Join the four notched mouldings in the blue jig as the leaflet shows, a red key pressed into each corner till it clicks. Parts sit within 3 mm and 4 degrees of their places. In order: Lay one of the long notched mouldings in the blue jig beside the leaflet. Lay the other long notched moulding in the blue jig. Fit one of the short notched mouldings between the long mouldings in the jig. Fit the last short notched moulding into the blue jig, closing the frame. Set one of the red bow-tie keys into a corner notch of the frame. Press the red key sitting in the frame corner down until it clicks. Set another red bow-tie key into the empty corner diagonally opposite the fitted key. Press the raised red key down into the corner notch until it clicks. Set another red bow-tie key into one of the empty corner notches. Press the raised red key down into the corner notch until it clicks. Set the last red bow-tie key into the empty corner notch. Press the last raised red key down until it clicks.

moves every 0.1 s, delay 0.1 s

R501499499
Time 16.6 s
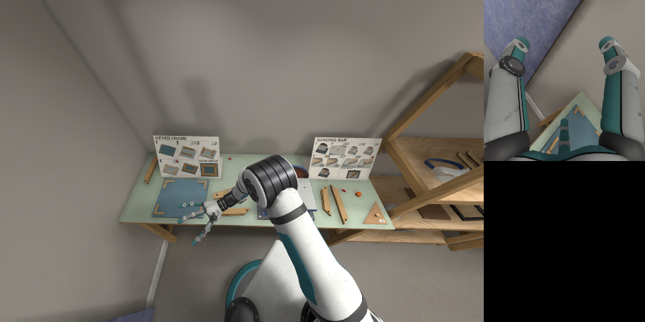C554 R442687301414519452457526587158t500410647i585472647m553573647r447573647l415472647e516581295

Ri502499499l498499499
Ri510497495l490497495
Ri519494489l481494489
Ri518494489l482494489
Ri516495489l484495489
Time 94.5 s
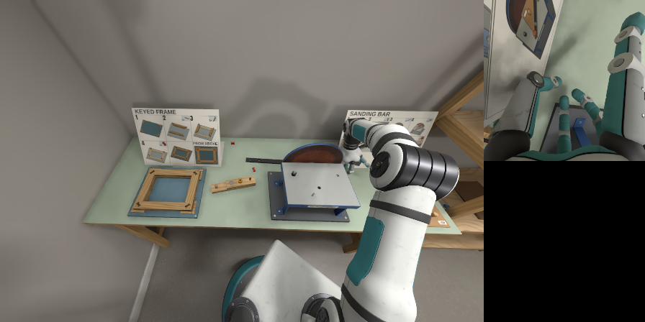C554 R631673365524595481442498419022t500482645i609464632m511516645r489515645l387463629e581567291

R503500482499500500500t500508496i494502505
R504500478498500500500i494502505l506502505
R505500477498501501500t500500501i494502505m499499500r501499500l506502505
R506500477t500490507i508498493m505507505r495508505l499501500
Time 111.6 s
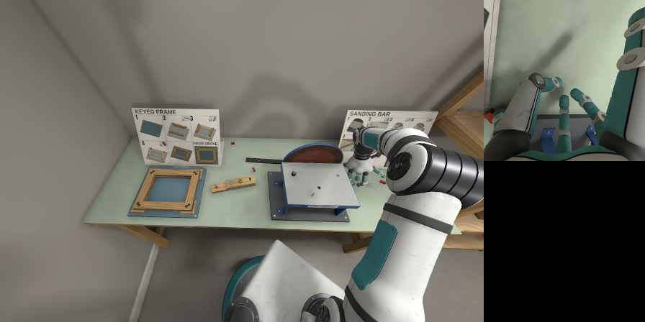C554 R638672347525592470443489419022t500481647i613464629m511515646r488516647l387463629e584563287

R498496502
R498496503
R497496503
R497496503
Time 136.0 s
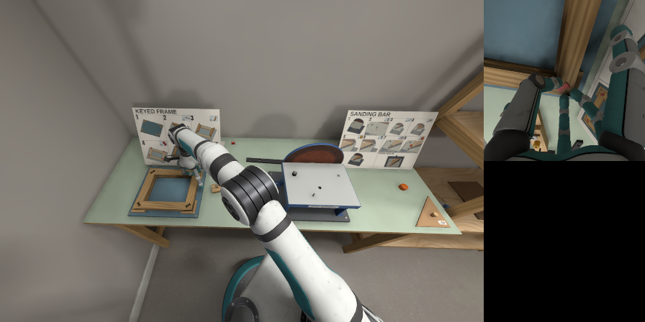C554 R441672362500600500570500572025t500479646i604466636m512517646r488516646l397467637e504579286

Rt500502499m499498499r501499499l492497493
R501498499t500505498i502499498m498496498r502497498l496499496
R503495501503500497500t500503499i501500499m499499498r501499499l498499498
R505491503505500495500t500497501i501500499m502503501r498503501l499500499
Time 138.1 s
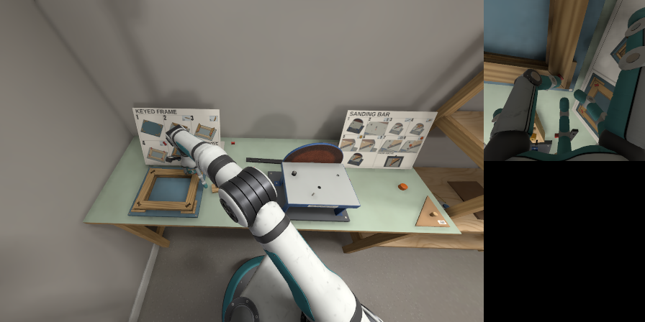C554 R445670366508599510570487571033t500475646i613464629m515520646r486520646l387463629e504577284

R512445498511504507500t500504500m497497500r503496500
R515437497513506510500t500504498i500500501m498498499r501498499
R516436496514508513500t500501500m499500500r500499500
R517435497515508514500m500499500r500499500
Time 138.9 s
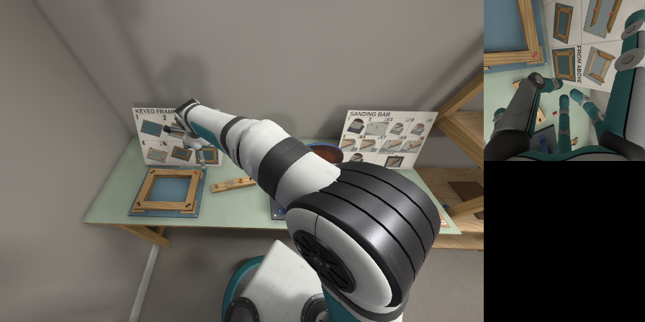C554 R459618365482587547587492548022t500481646i613463629m511516646r489515646l388464630e530539256

R547452497502514509500t500500501i500501500m500500501r499501501l499499499
R554460496500517508500i501500499
R559468496498518506500t500496502i502499498r498503502
R563474496497519506500
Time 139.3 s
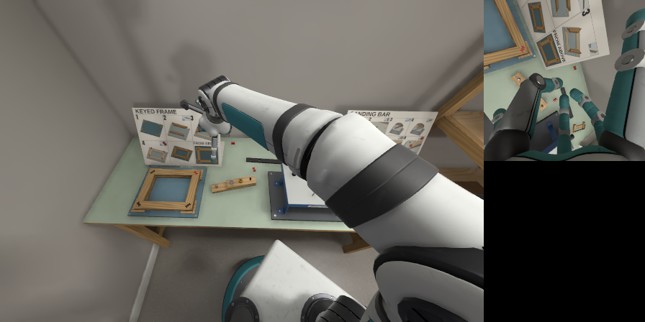C554 R481600364483584552596503526021t500481647i612464629m511515647r489515647l387463629e543532244

R565480496496520506500
R566484495496521506500
R566488496497522506500
R567491496497523506500
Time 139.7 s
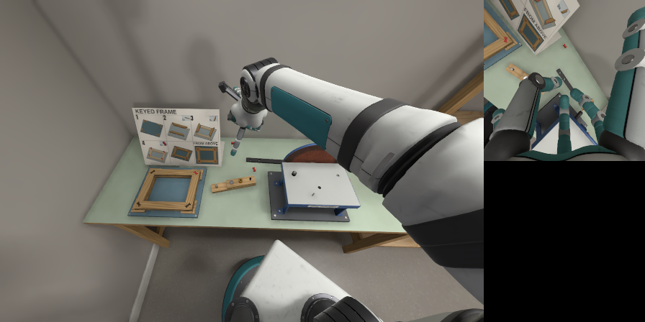C554 R509593362490585552599514496022t500480647i613463629m511515647r489515647l387463629e550530234

R568494496498523506500
R568496495498523506500
R568497495499524506500
R568499496499524506500
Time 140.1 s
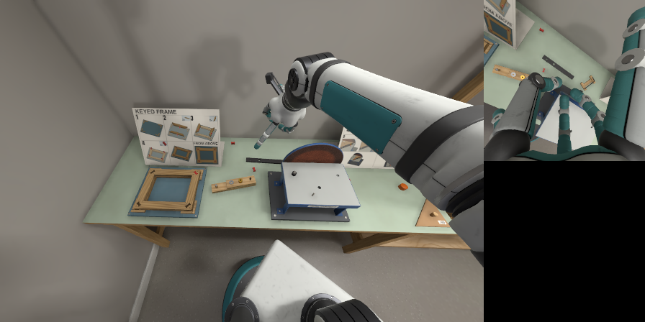C554 R538591360499586551590523462022t500480647i613463629m511515647r489515647l387463629e553529227

R568500496500524507500
R568501496500525507500
R568501496500525506500
R568502496501524505500
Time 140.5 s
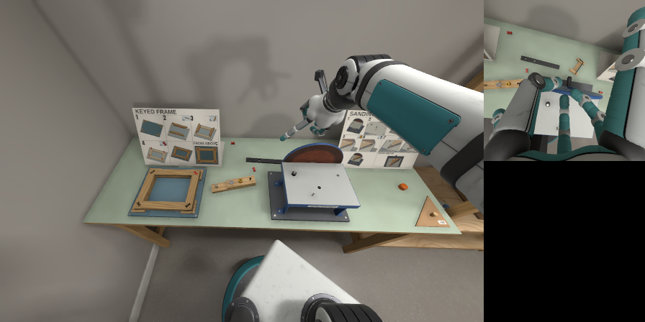C554 R567592359508586550568532434022t500480647i613463629m511515647r489515647l387463629e554529226

R568503496502523505500
R568503496502523505500
R568504496502521505500
R568506497502519504500
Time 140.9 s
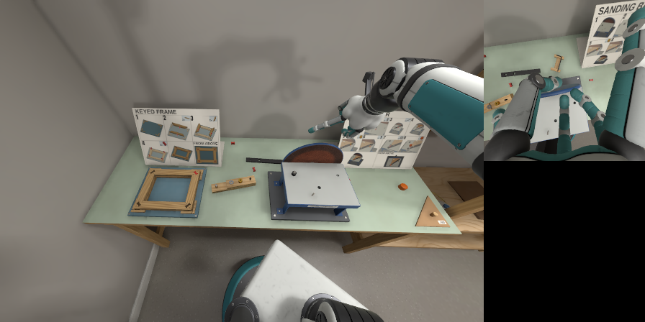C554 R596593357517586548540539417022t500480647i613463629m511515647r489515647l387463629e555529230

R568507497502518503500
R568509496501517503500
R563518496501516504500
R557530497500516505500
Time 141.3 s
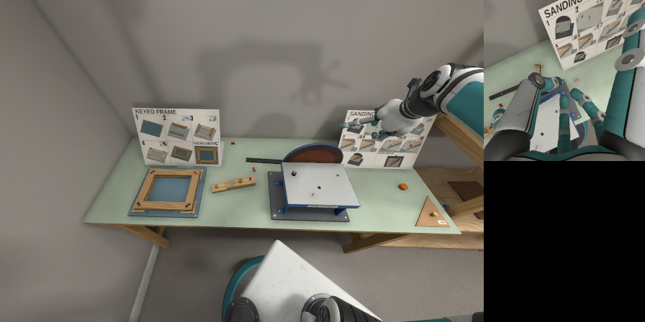C554 R624598355523586545515543411022t500480647i613463629m511515647r489515647l387463629e561530238

R543545498497514506500
R528557499494511507500
R516564500490508509500
R510566500486505510500
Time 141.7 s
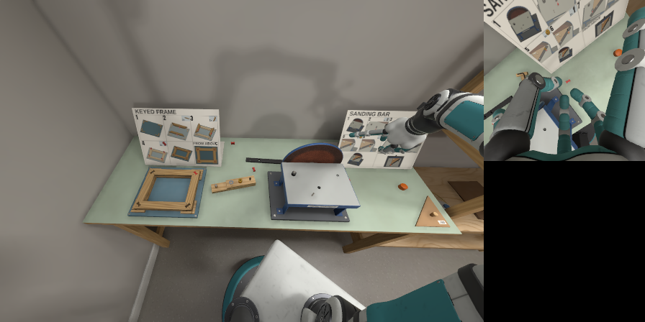C554 R637621355519592533495535406022t500480647i613463629m511515647r489516647l387463629e572535252

R507567500484503510500
R504566500484501510500
R497562500485501508500
R489557500488500507500
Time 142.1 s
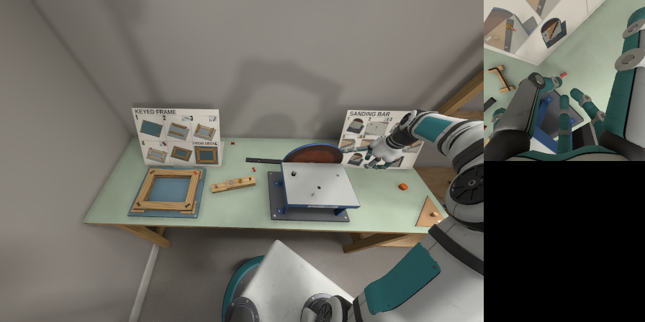C554 R638650354506599510488510401022t500480647i613463629m511515647r489516647l387463629e583548269

R485544500492500505500
R487531499495500503500
R491518499497500502500
R495509499
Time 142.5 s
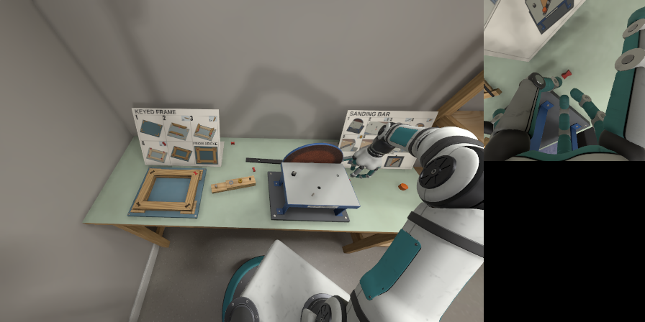C554 R633665354500600500488500401022t500480647i613463629m511515647r489516647l387463629e586554277

R499502499
hold
hold
R503507497
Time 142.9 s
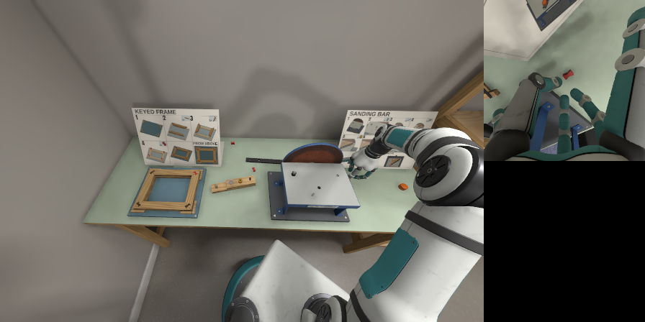C554 R632666355500600500488500401022t500480647i613463629m511515647r489516647l387463629e586555277

R506516495
R506522495
R503522497
R501519498
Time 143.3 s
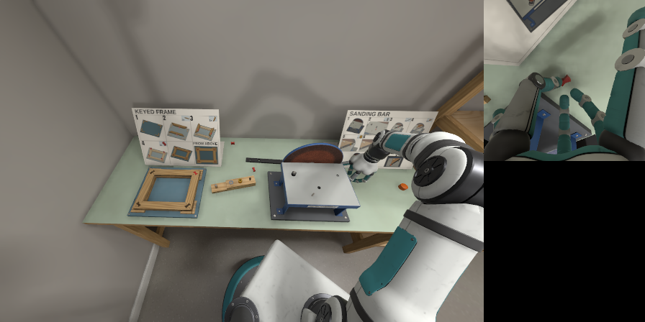C554 R634675353499600500488500401022t500480647i613463629m511515647r489516647l387463629e588558280

R501514499
R501508499
R500504499
hold
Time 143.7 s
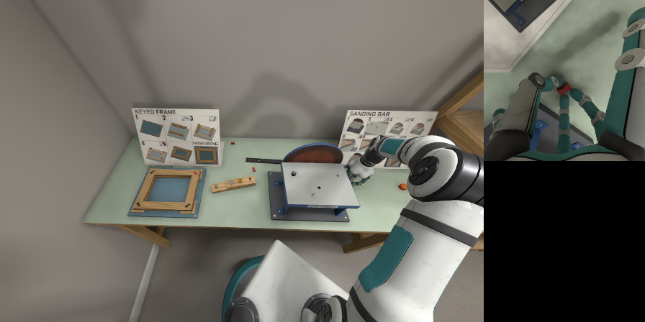C554 R634679353500600500488500401022t500480647i613463629m511515647r489516647l387463629e589560281

hold
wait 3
R500498498t500504500m498497500r502497500
R501497498t500505500m497496500r503496500
Rt500505500m497495500r503495500
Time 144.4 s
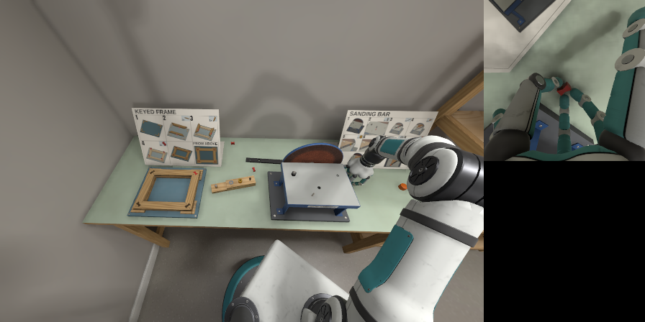C554 R634679353500600500488500401017t500483647i613463629m510513647r490514647l387463629e589560281

Rt500505500m496495500r503495500
Rt500505500m496495500r504495500
Rt500502499m496495499r504495499
Rt500503498m498497498r502497498
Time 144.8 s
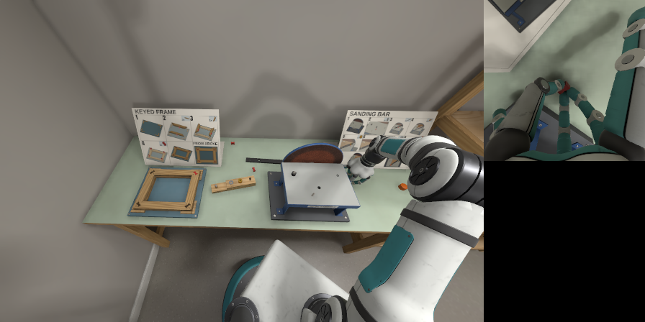C554 R635679353500600500488500401009t500487648i613463629m507510648r493510648l387463629e589560281

Rt500506496i496501503m497495496r503496496l504501503
R499500499t500507496i494502505r503496496l506502505
Rt500507497i494502505l506502505
Ri494502505m497495497l506502505
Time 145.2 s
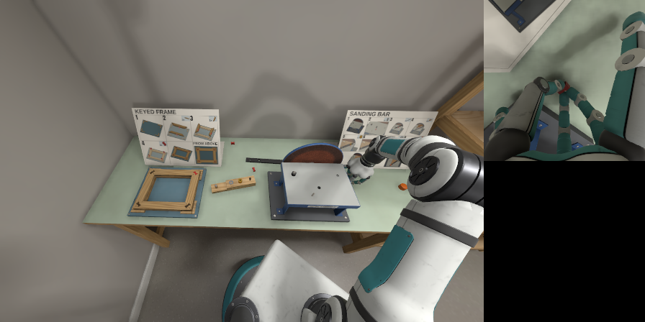C554 R634679353500600500488500401007t500487647i608465633m507509647r493509646l392465633e589560281

Ri494502505l506502505
Ri494502504l506502505
Ri494502504l506502504
R501490498i494502504l506502504
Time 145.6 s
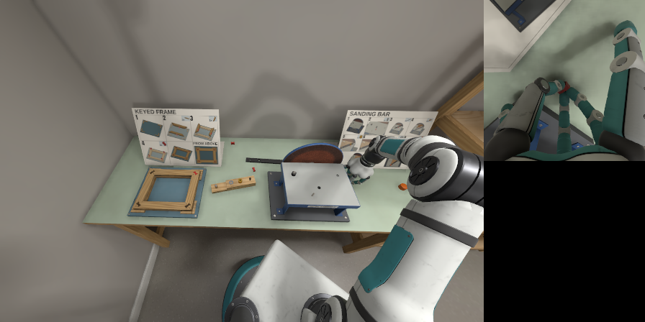C554 R634679353500600500488500401007t500488647i600467639m507509647r493509647l398467638e589560281

R503473498501500499500i494502504
R507455498505500496500i495502503m496495497l505502503
R512443497511500493500
R512438496515500491500
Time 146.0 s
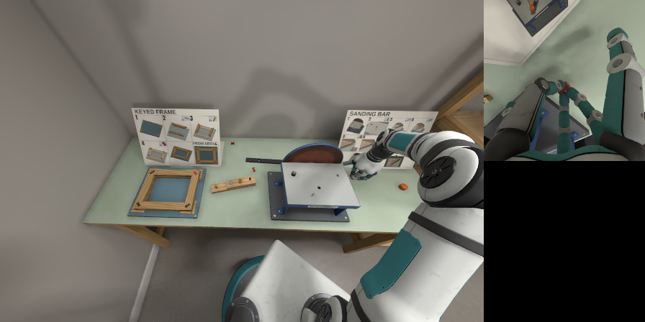C554 R637663353505600508488509401007t500488647i594469643m506509647r493509647l405469642e585551272

R506436496517500489500
R501435497517500489500
R499435498516500490500
R499436498514499492500
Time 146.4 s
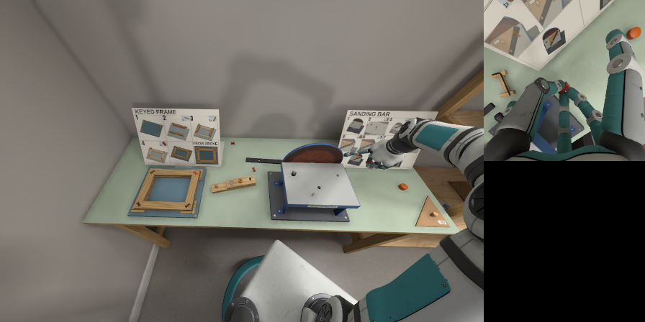C554 R639635353521592532492535407007t500488647i594470643m506509647r493509647l405469642e574537255

R497436497510498493500
R490437496506497494500
R481439495503494496500
R469448493501490497500t500507496i499500500r502495498l501500501
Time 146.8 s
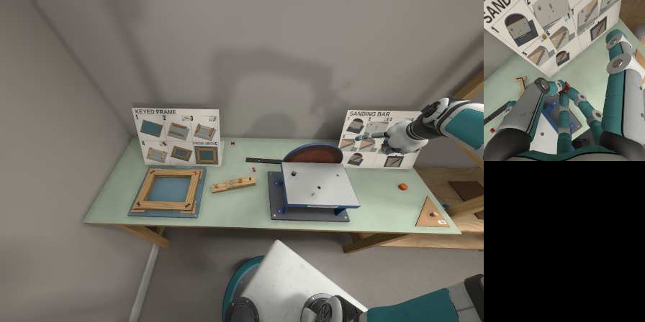C554 R635608353526586543500545411007t500488647i594470643m506509647r493509647l405469642e565531242

R456460491499487497500
R446473489498486497500
R440483488497485498500l500500499
R438490488497484498500
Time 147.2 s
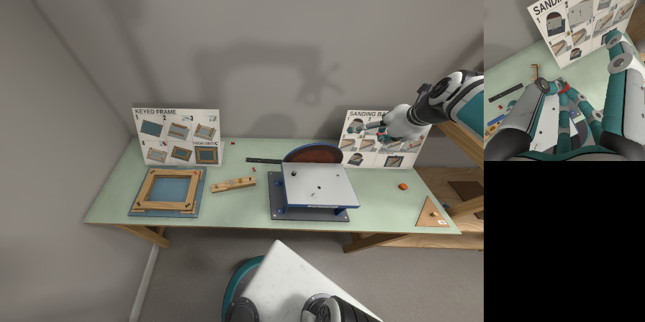C554 R613595349522586546520542412007t500488647i593470643m506510647r492509647l406469643e556529229

R437494489497484498500
R437495489497482498500m497494496l500501500
R437496488497480497500
R438497487497479497500
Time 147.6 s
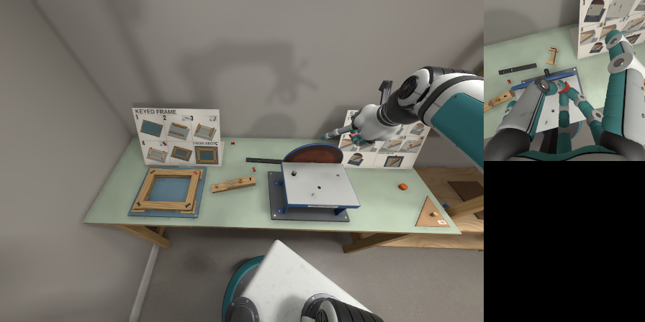C554 R586593345514587547545537419007t500488647i593470643m506510647r493509647l406470643e552529217

R438497487496477497500
R438498487496476497500
R437499487495475497500
R437499488495475497500
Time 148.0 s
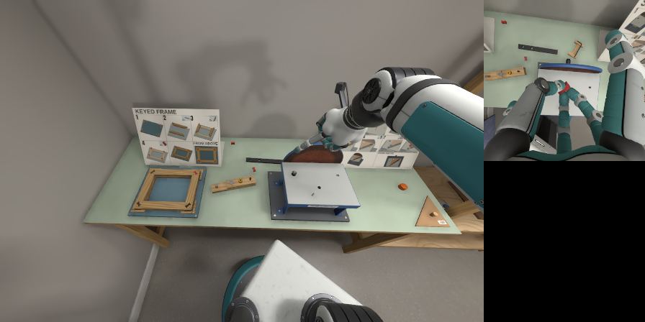C554 R559592340503589545572529437007t500488647i593470643m506510647r493509647l406470643e553530210

R437499489496474497500
R437500488498474496500
R437501487500474496500
R438504487501474497500
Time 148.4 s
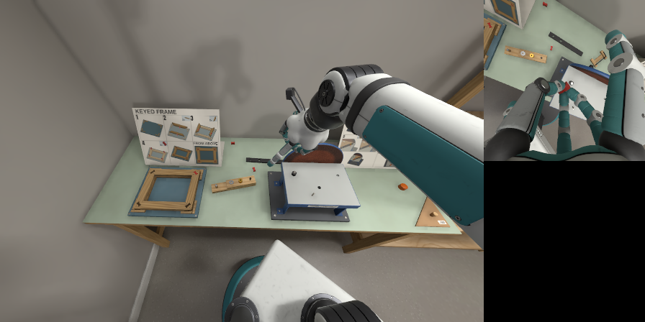C554 R531592335493591542592522467007t500488647i593470643m506510647r493509647l406470643e557530209

R438506488502474498500
R438510488504474498500
R438513488505475499500
R439516488505476499500
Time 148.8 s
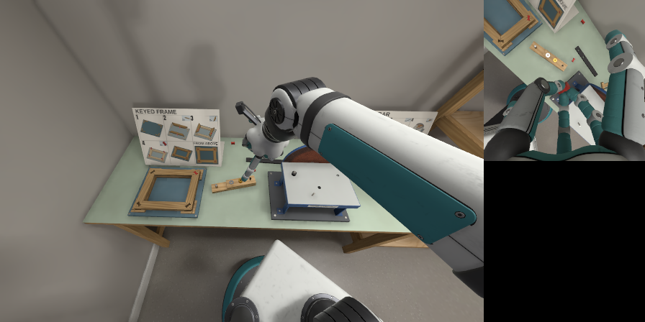C554 R504596330482589542598518504007t500488647i593470643m506510647r493509647l406470643e560530212

R440520489505477499500
R442524489505478499500
R444529489504479498500
R447534489504480498500
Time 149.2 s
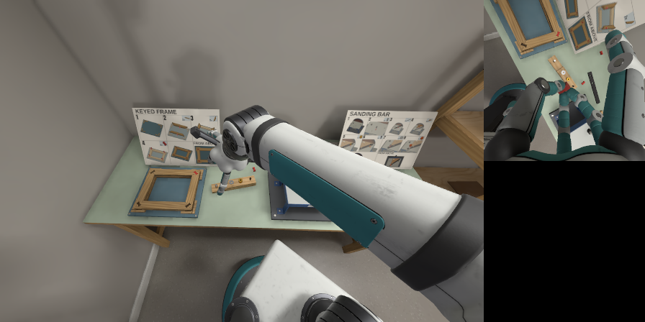C554 R479606325472587540592513536007t500488647i593470643m506510647r493509647l406470643e557529220

R450539490503482499500
R454544491503484499500
R458549492503485499500
R464552493503487499500t499506496m498494497r503496497l500499500
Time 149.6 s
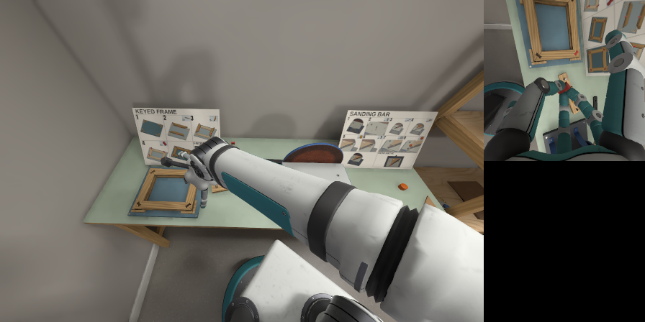C554 R459624321465586536581508558007t500488647i593470643m506510647r493509647l406470643e547530231

R470552494503489499500
R477548495503491500500
R485540497502493500500
R492527498501496500500
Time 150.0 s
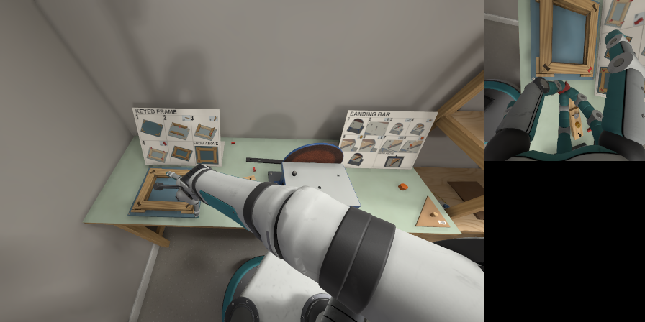C554 R448643319462586535572504569007t500488646i593470643m507509647r493509647l406469643e536532241

R497512499
hold
hold
hold
hold
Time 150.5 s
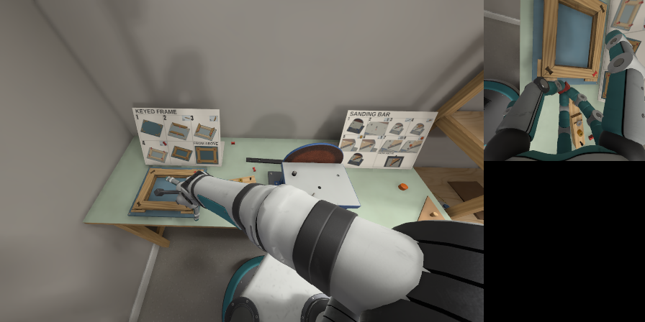C554 R447647319461586534572504570007t500488646i593470643m507509647r493509647l406469643e534533242

hold
R501500501
hold
R501499500
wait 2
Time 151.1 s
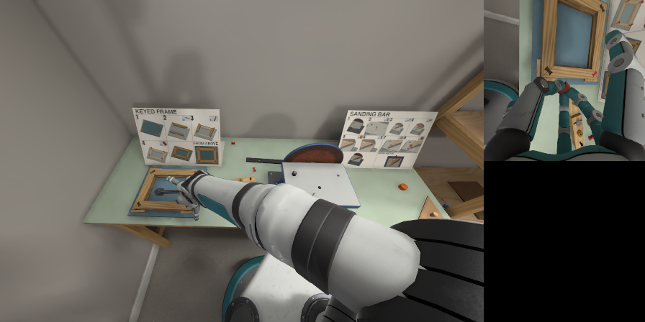C554 R447647319461586534572504570007t500488646i593470643m507509647r493509647l406469643e534533242

B499502500
B496506500
B491512500
B486518500
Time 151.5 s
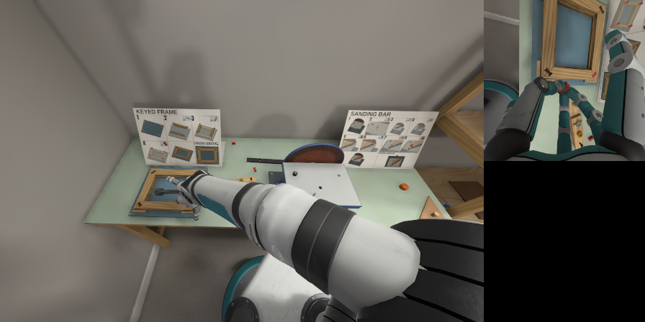C554 R447647319461586534572504570007t500488646i593470643m507509647r493509647l406469643e533533243

B481524500
B478529500
B475533500
B473536500
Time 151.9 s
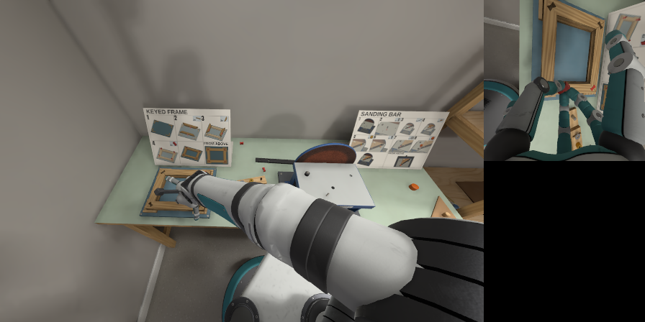C554 R447647319461586534572504570007t500488646i593470643m507509647r493509647l406469643e533533243

B471538500
B470539500
B470539500
B471538500
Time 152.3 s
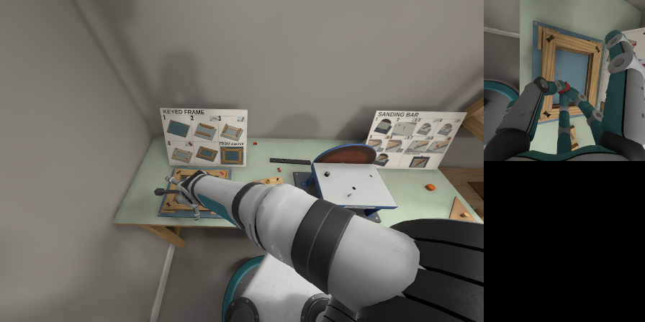C554 R447647319462586534572504570007t500488646i593470643m507509647r493509647l406469643e534533243

B473535500
B475532500
B478528500
R502499500 B482524500
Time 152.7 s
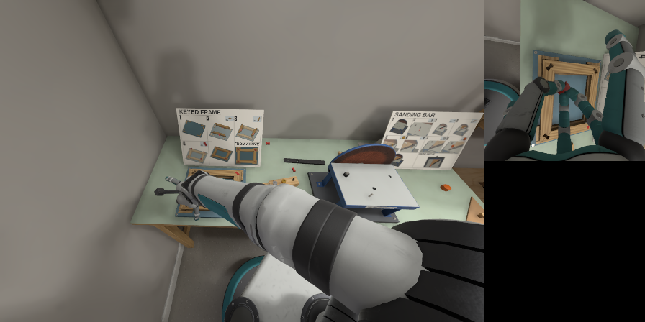C554 R448647319462586534572504570007t500488646i593470643m507509647r493509647l406469643e534533242

B486518500
B491512500
B496505500
hold
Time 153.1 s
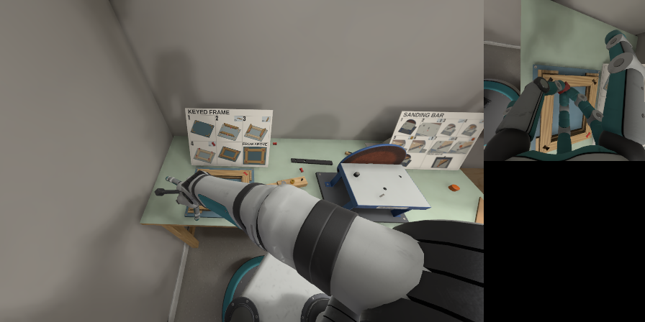C554 R448647319462586535572504570007t500488646i593470643m507509647r493509647l406469643e535533242

hold
hold
hold
hold
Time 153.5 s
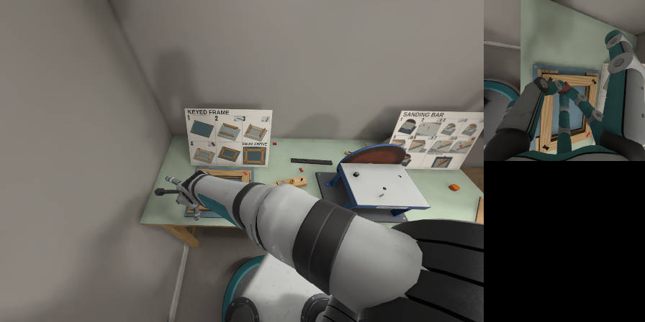C554 R447647319461586534572504570007t500488646i593470643m507509647r493509647l406469643e534533243

hold
R500503500496500496500
R499508500492500491500
R498511501489500488500
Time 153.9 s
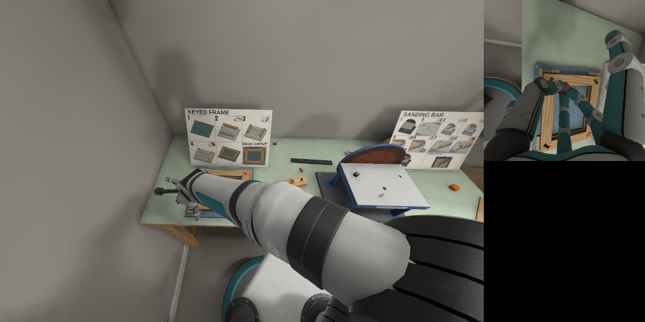C554 R447649319467590529572504569007t500488646i593470643m507509647r493509647l406469643e531535245

R499511501488500486500
R500517501488500487500
R500524501489500488500
R500525501488500487500
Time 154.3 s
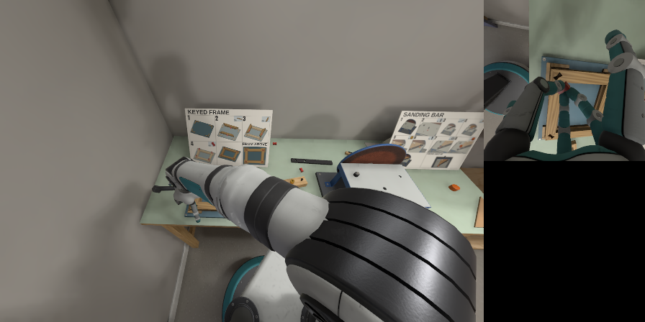C554 R447657319485598513572502569007t500488646i593470643m507509647r493509647l406469643e521541254

R499522500488500487500t499506497r502496498
R500521500492500491500
R500521500496500495500
R501515500498500498500
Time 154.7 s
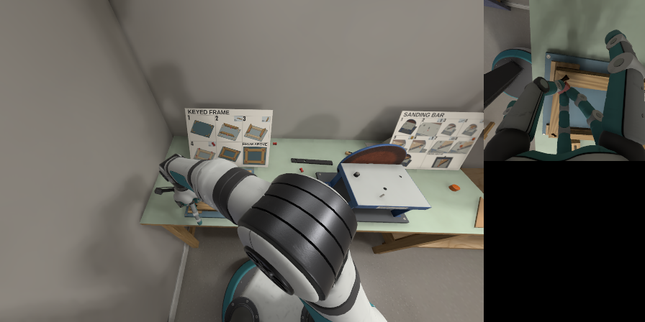C554 R447667319499600500573500569007t500488646i593470643m507509647r493509647l406469643e513549261

R501509499
R501504500
hold
hold
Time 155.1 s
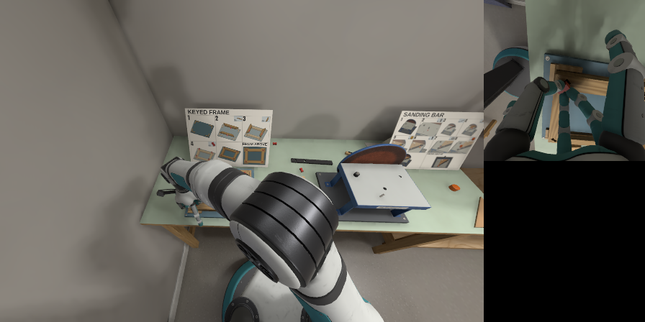C554 R447669319500600499572500569007t500488646i593470643m507509647r493509647l406469643e511550263

hold
R501500499
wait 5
R501498499
hold
